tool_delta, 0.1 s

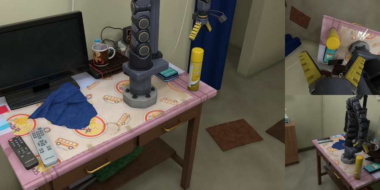R 261 544 1231, 1 100 0, -69 1 -73, 88. Camera 1588, 0 58 82, 100 -1 0

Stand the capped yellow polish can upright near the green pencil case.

done
